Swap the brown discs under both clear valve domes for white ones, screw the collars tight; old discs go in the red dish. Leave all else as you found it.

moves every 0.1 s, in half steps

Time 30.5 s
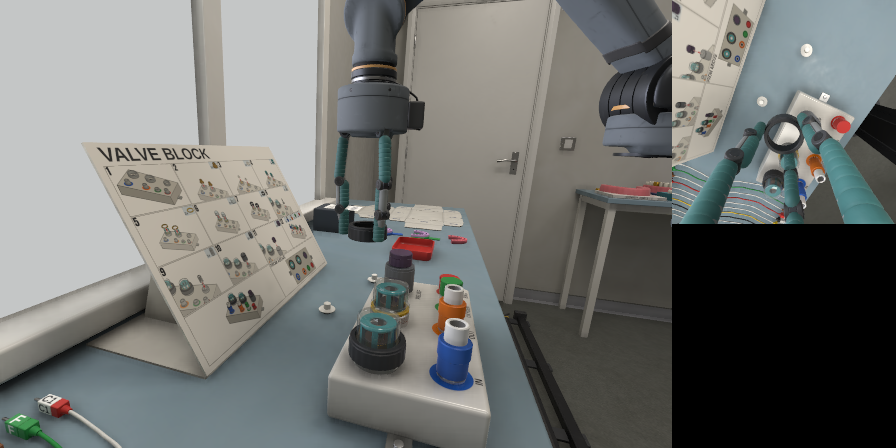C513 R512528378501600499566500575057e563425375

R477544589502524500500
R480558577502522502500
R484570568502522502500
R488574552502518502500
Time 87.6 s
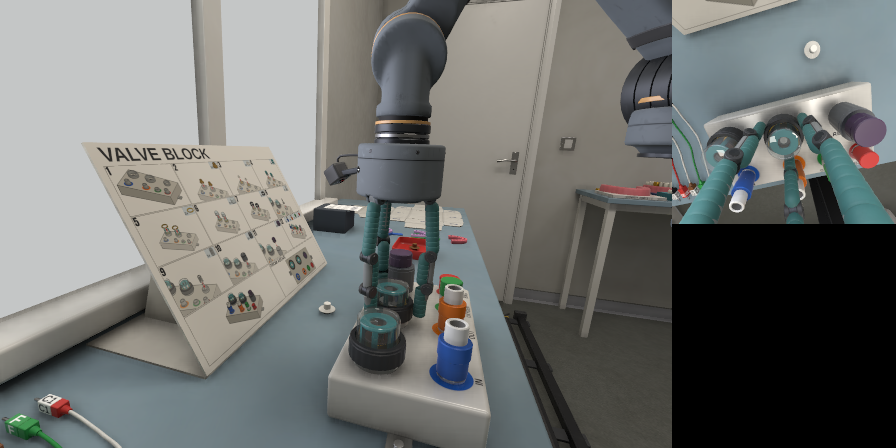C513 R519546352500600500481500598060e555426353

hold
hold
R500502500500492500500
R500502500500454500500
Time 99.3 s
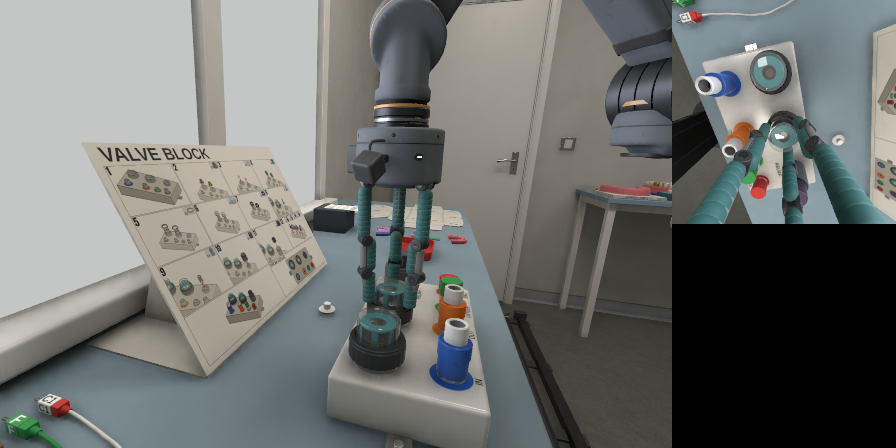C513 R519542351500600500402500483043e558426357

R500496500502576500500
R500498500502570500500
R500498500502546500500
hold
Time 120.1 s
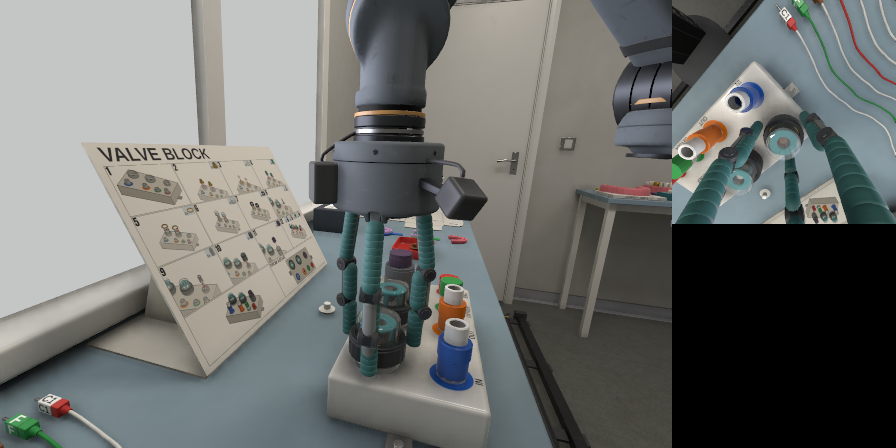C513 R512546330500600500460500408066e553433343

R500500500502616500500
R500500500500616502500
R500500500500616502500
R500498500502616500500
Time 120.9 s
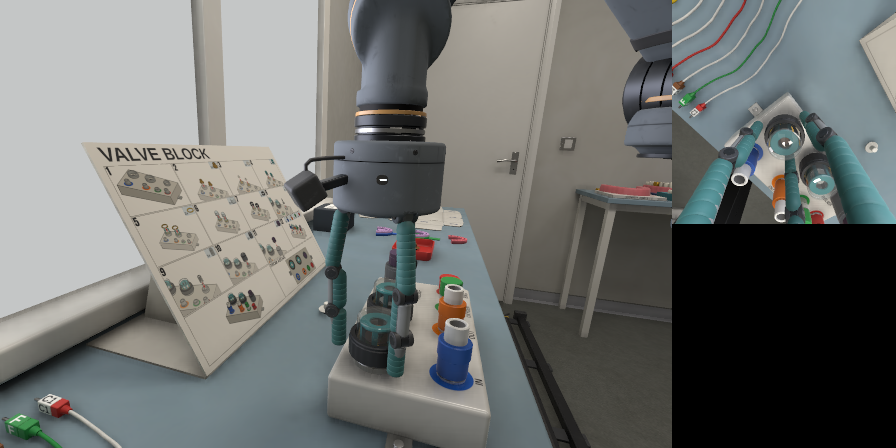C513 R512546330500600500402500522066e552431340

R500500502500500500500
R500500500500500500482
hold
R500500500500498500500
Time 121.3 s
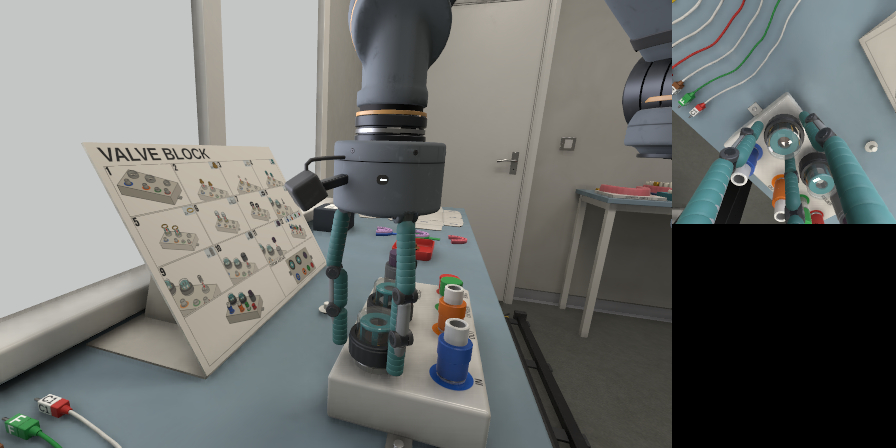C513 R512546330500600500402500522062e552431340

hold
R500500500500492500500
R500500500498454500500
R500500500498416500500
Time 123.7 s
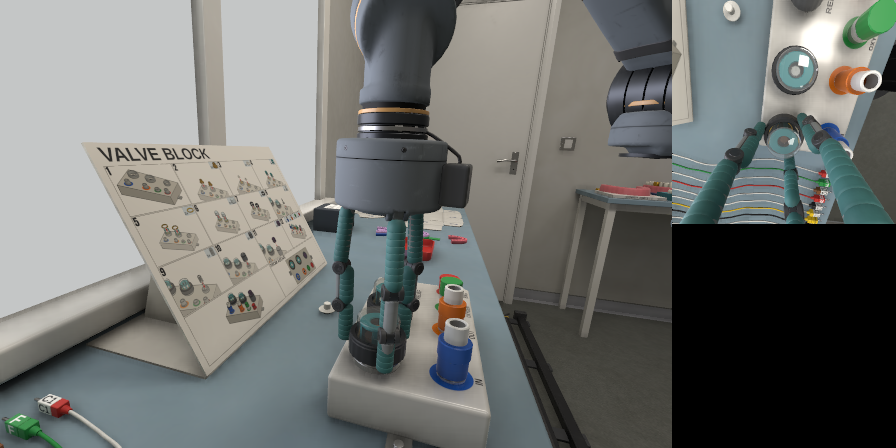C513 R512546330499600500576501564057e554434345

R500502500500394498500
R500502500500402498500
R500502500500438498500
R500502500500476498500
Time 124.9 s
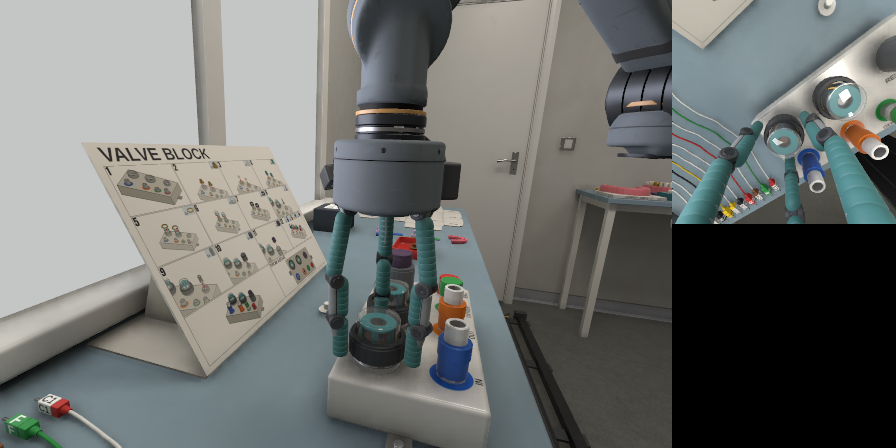C513 R512546330500600500521500598066e554435346

R500500500502592500500
R500500500500612500500
R500498500500616500500
R500498500502616500500e502504502
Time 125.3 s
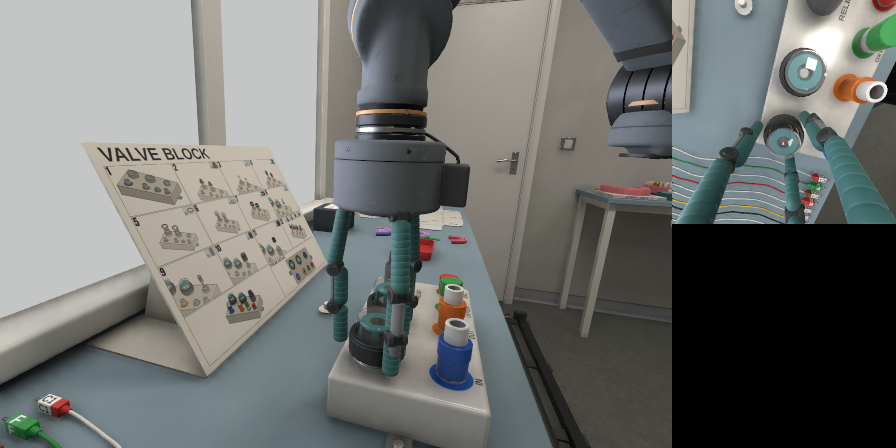C513 R512546330500600500582500557066e554434345

R500500500502616500500
R500500500500618500500
R500500500500618500500
R500500500500616500500
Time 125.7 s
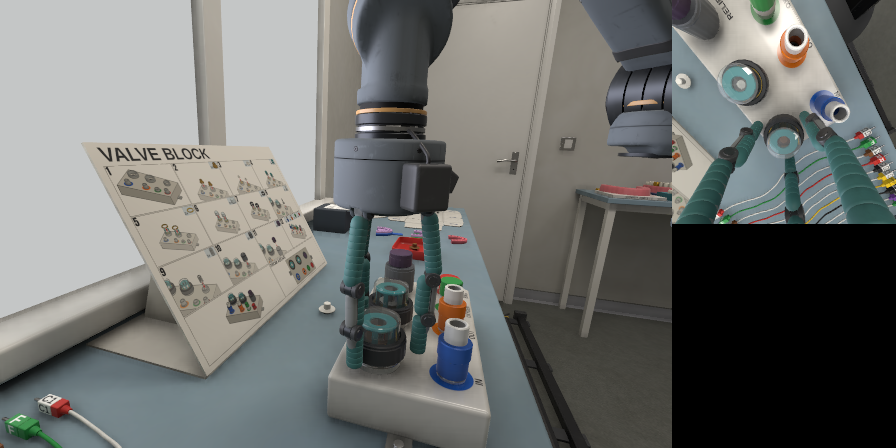C513 R512546330500600500597500474066e554434345

R500500500500616500500
R500500500502616500500
R500500500502616500500
R500500500500616500500
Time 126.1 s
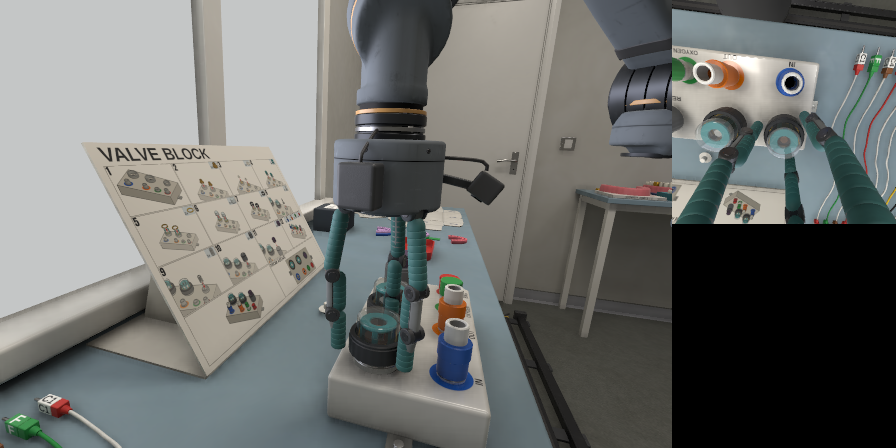C513 R512546330500600500543500410066e554433344

R500500500500616500500
R500500502502616500500
R500500498502616500500
R500500500502616500500
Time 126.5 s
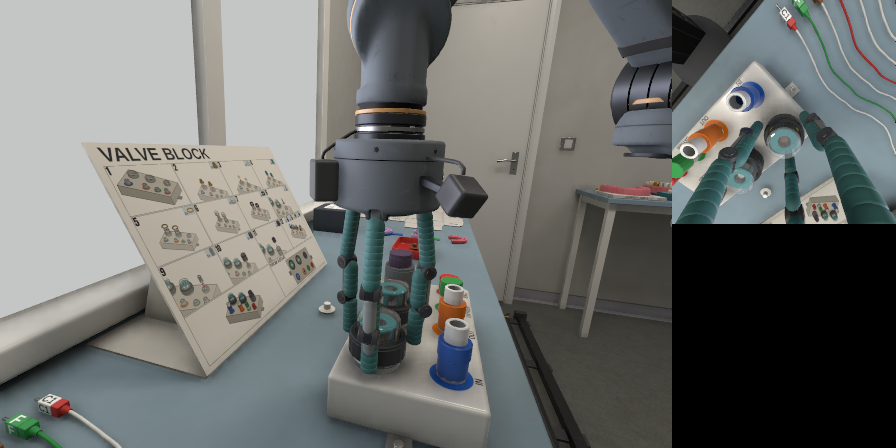C513 R512546330500600500460500408066e553433343

R500500500500616500500
R500500500500618500500
R500500500502616500500
R500500500502616500500
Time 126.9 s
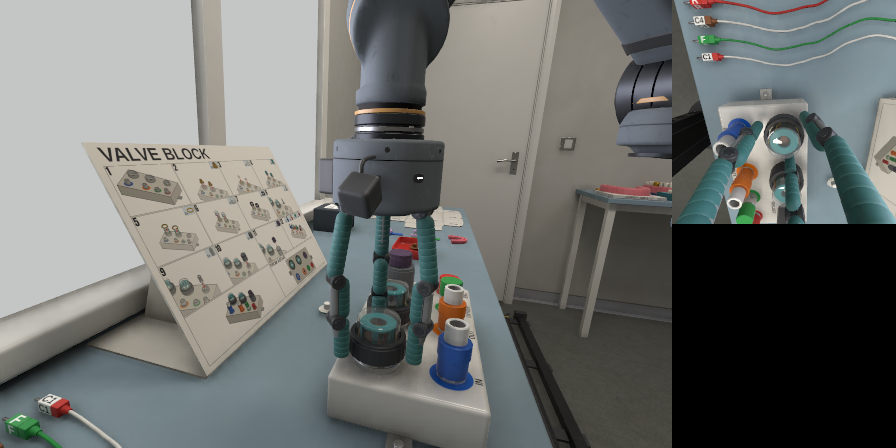C513 R512546330500600500404500471066e553432342

R500500498502608500500
R500500500500570500500
hold
hold
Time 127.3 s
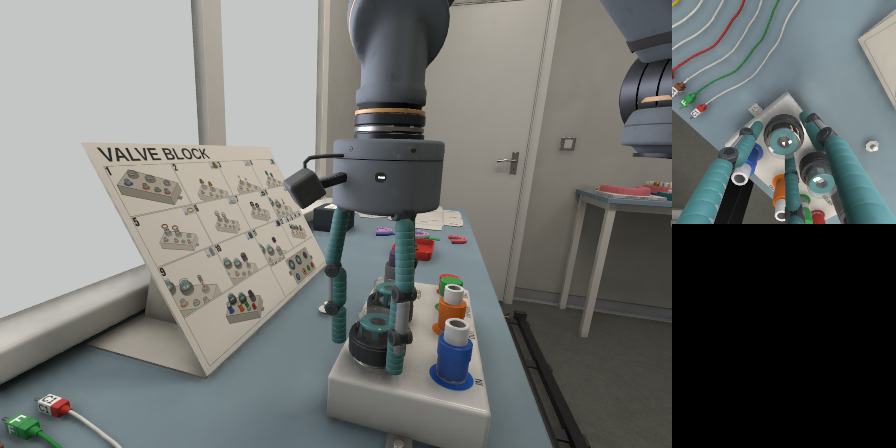C513 R512546330500600499403500523066e552431341

hold
R500500498502498500482
hold
hold
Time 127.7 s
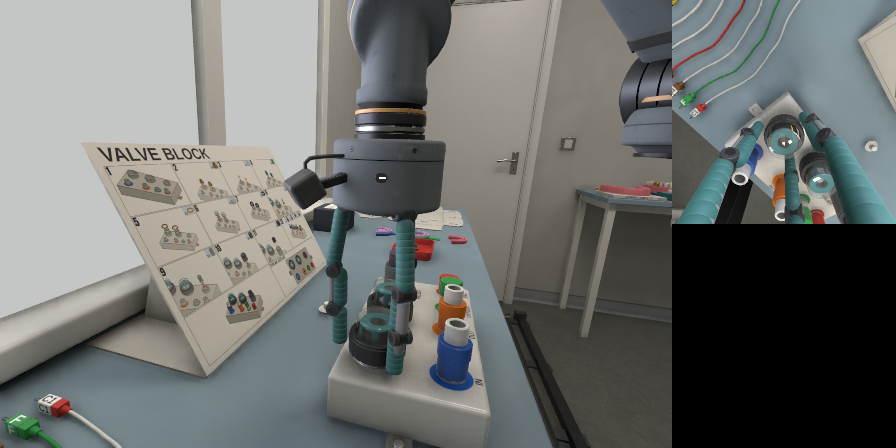C513 R512546330500600500403500522062e552431341

R500500502500492500500
R500500500498456500500
R500500500498418500500
R500500500498400500500
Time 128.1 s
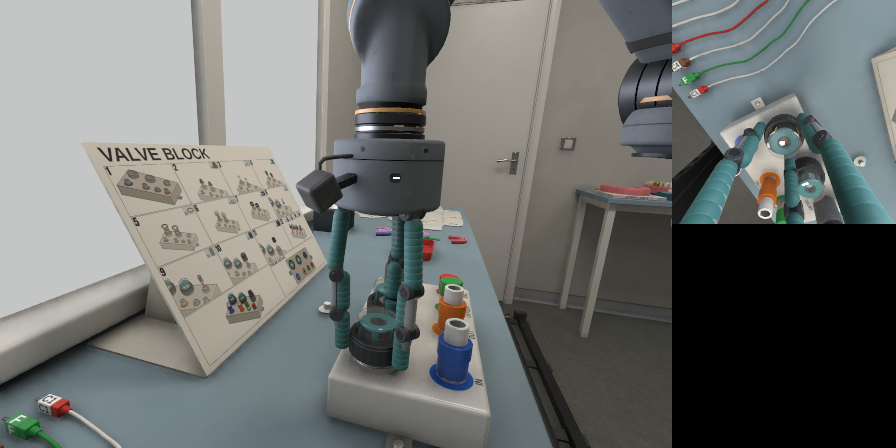C513 R512546330500600500400500492058e553432342

R500500500498396500500
R500500500498396500500
R500500500498396500500
R500500500498396500500
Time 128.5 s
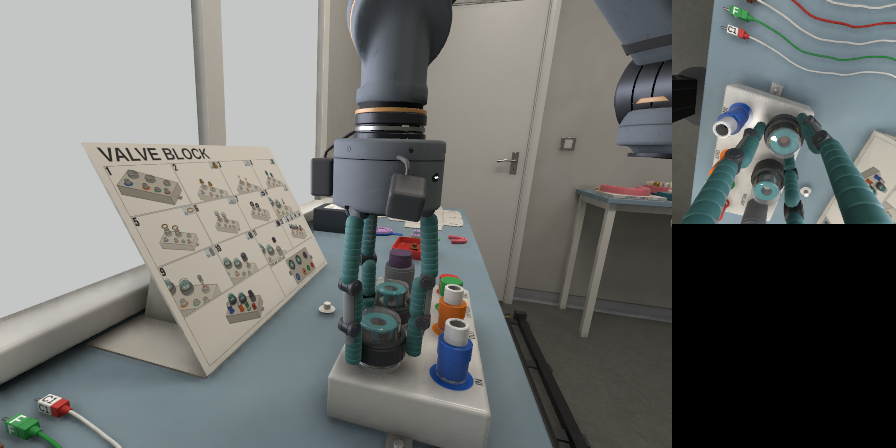C513 R512545330500600501434501425057e553432342

R500500500498396500500
R500500500496396500500
R500500500496396498500
R500500500496396498500
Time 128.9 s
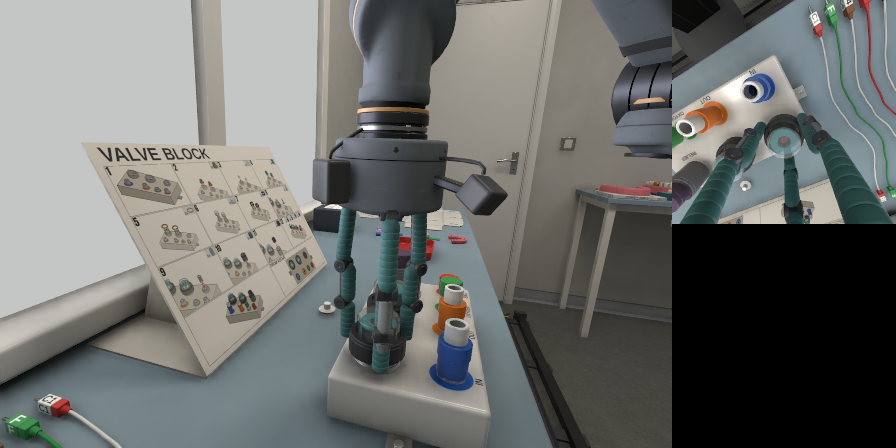C513 R512545330499600501506501400057e554432343

R500500500496396498500
R500500500496396498500
R500500500498398498500
R500500500498396496500
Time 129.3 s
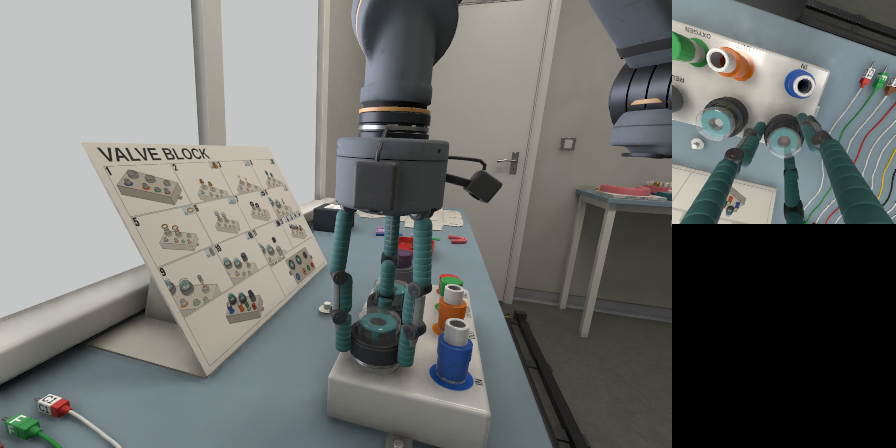C513 R512545330499600501573502432057e554433344

R500500500498396496500
R500500500498396496500
R500500500500396496500
R500500500500392498500
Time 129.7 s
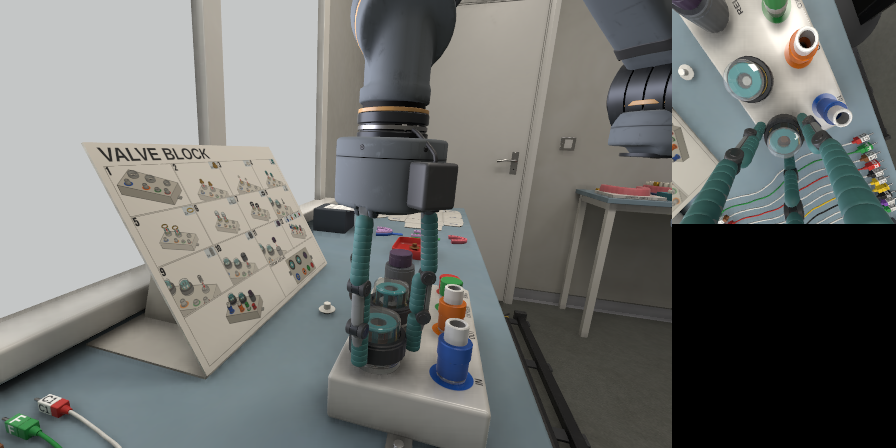C513 R512545330499600500600501502057e554433345

R500498500500388498500
R500498500500386498500
R500496500500386498500
R500496500500388498500
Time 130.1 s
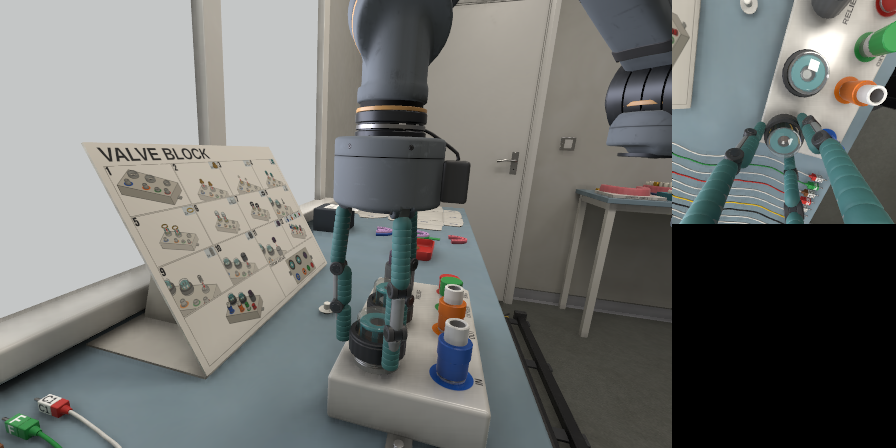C513 R512545330500600499566501576057e554434346

R502498500500396500500
R500500500500432502500
hold
hold
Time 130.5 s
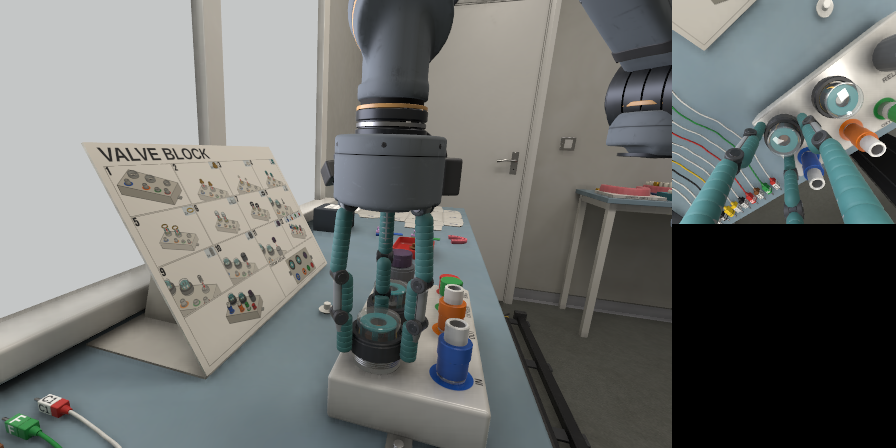C513 R512545330500600500521500598057e555434346

hold
R500482500
R500464500500502500500
R500442500500504500500
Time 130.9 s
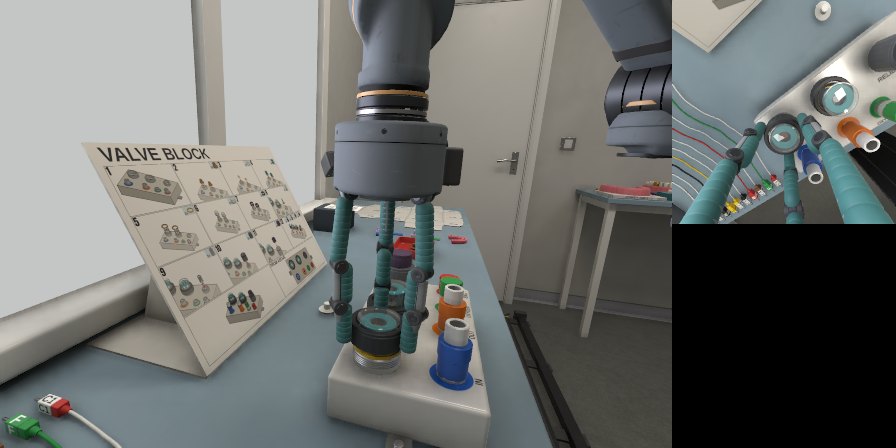C513 R512541330499600500521500598057e556432346

R496432498500504498500
R480440487500504498500
R461464475500506498500
R437494462502506500500
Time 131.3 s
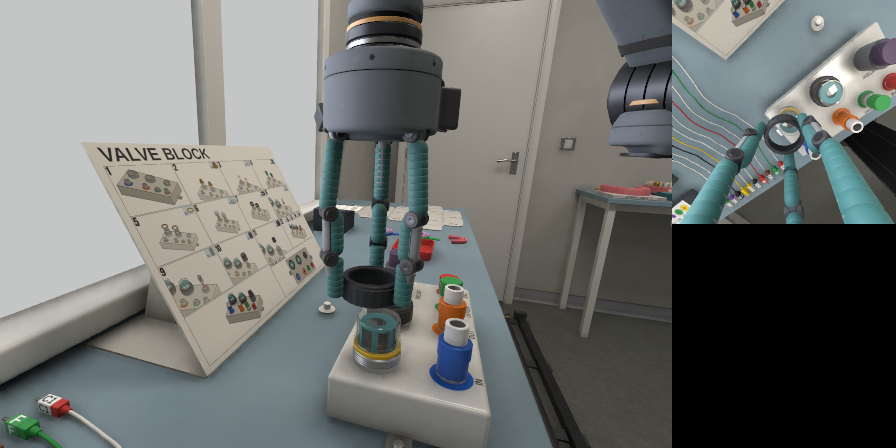C513 R508529328500600499525500597057e557429346

R421522456502506500500
R421550454
R431570460500504502500
R447578470498504504500
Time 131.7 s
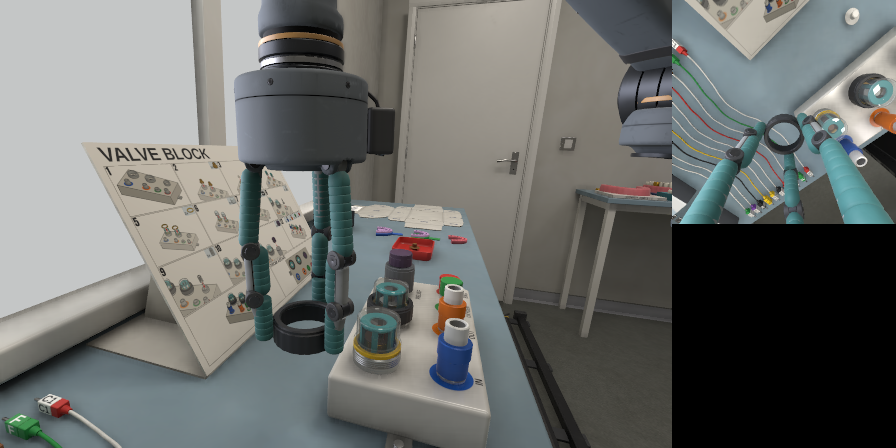C513 R493537318502600501529499596057e544445336

R461580479498504504500
R476574487
R486568492
R494558496
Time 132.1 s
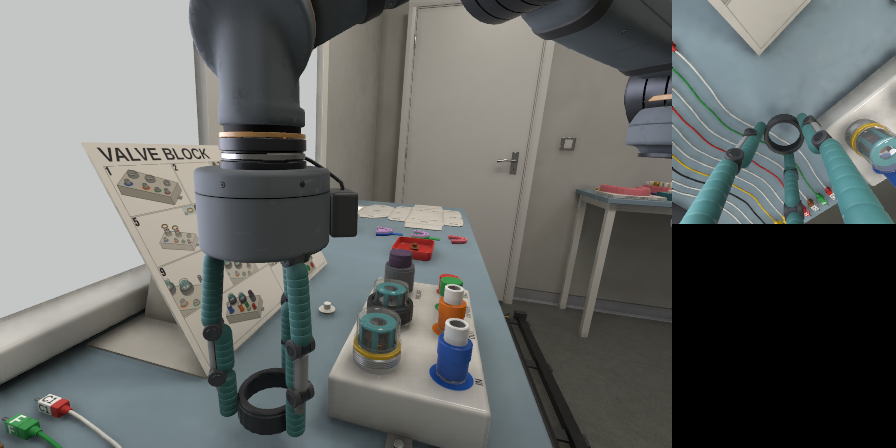C513 R487553315501600500530500595057e539459332

R498546500
R498534500
R500524500
R500512500
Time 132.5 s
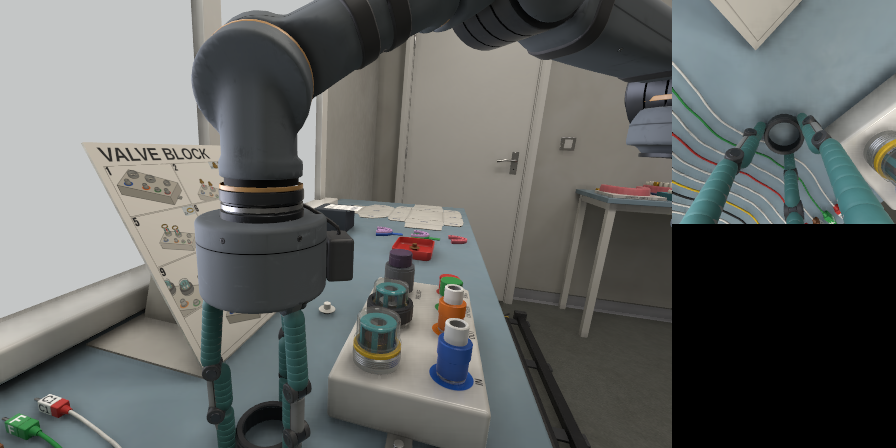C513 R486561315500600500530500595057e537464332

hold
hold
R500506500500500500513
hold
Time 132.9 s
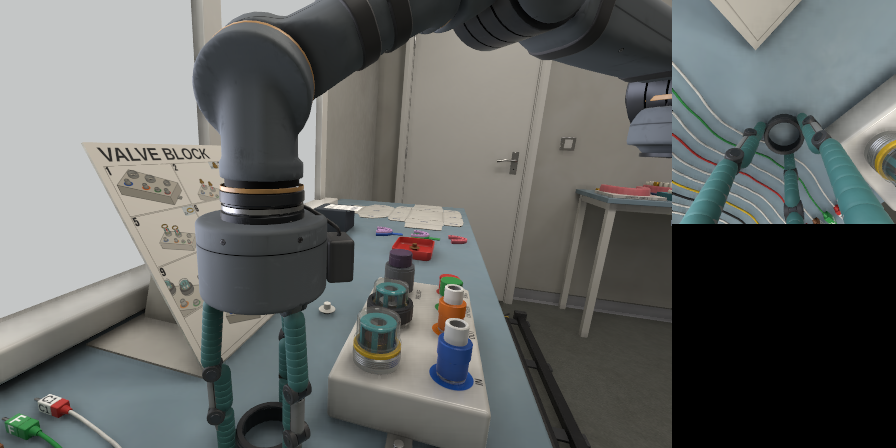C513 R486561315500600500530500595059e537464332

hold
hold
hold
hold
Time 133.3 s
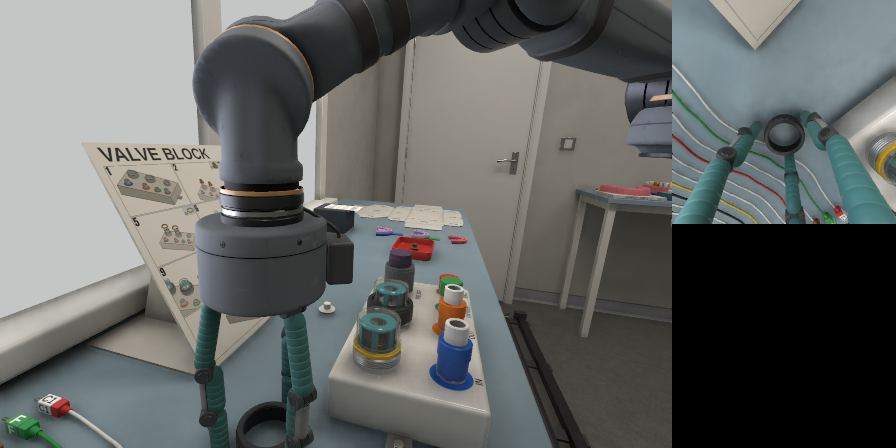C513 R486561315500600499530501595070e537464332

R500494500502502500500
R500480500502508500500
R500458500500512500487
R502434502500516500500
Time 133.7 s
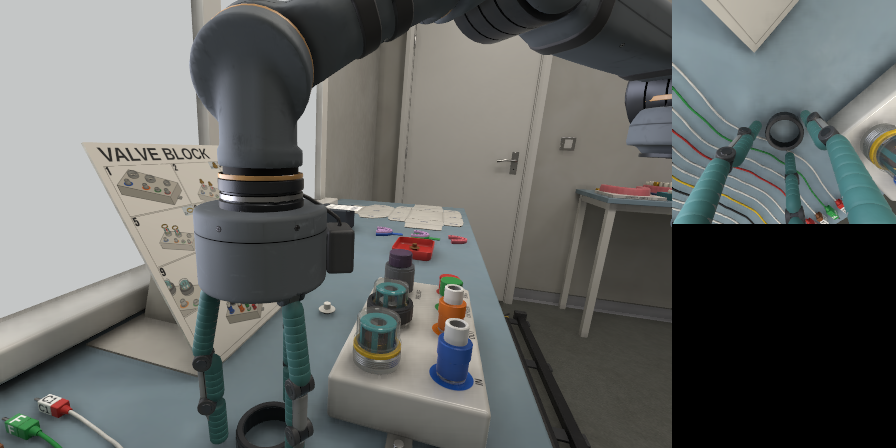C513 R486557315500600500535500594070e538461332

R508418506500520500500
R520410511500520500500
R535412519500520500500
R551420530502520498500
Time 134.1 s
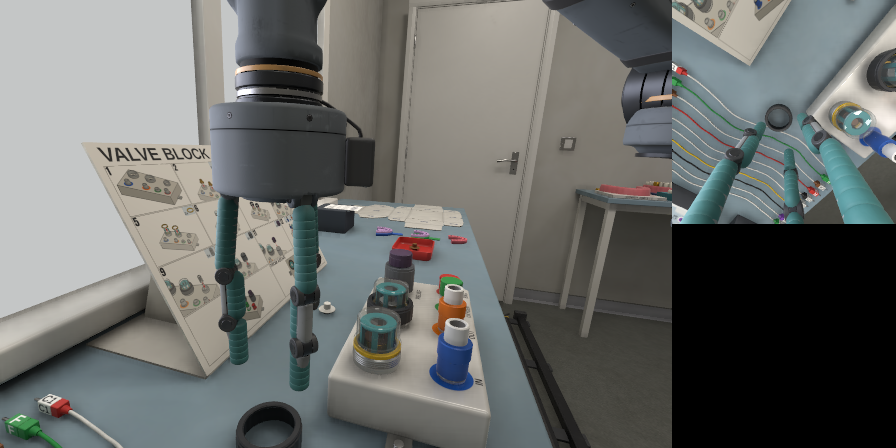C513 R490539317499600500548501588057e544446335

R565436538502520498500
R573454542500520498500
R575478542500520498500e553448546
R569504540500520498500e541466539
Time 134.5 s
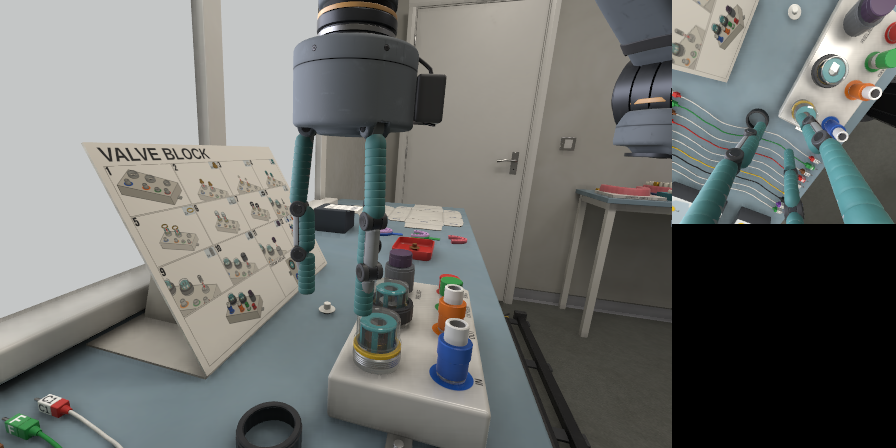C513 R505528326499600500561501579057e556431344

R551526530500520496500
R528542515500520496500
R510550504500520498500
R502546502500520500500
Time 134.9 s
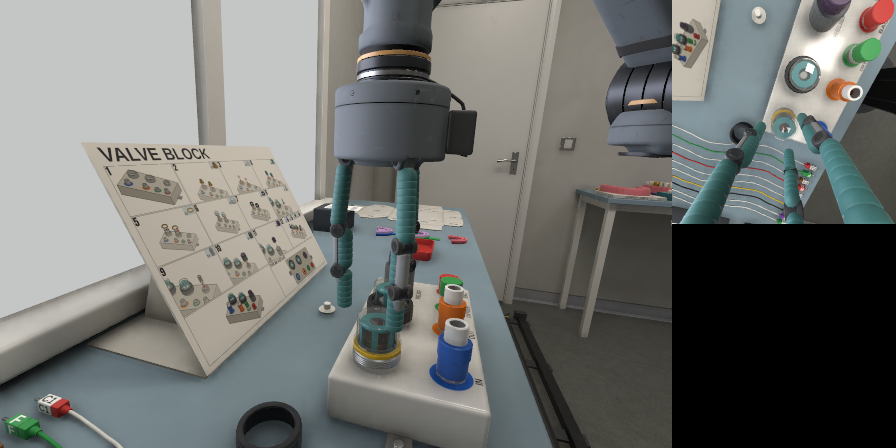C513 R512536330500600500572500569057e558430347

R502536502500518500500
R500524500500514500500
R500516500500508500500
hold
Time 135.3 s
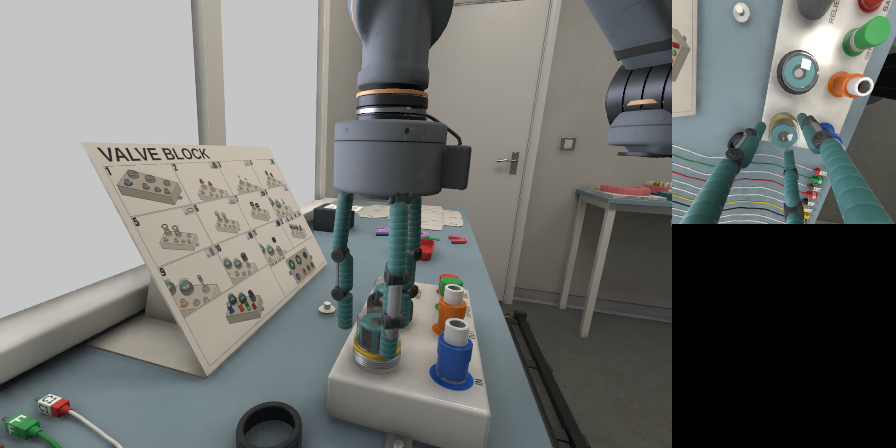C513 R512542330500600500579500561057e555433346

hold
hold
R500500498500500500476
hold
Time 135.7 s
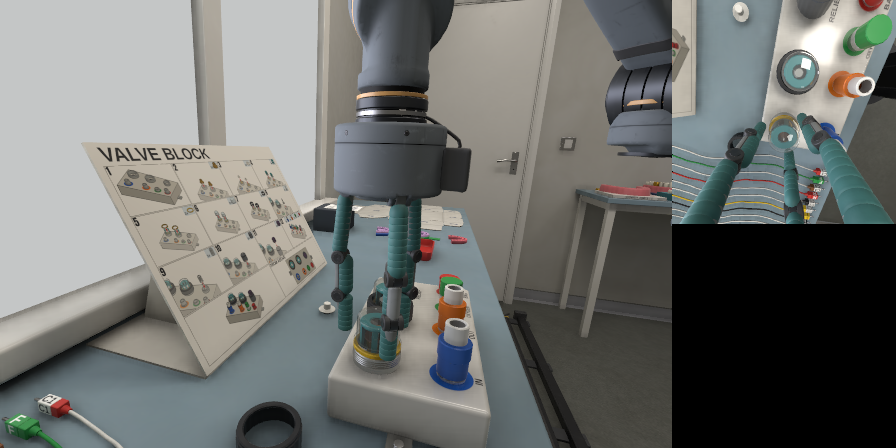C513 R512542330500600500579500561055e555433346

R500500500
hold
hold
hold
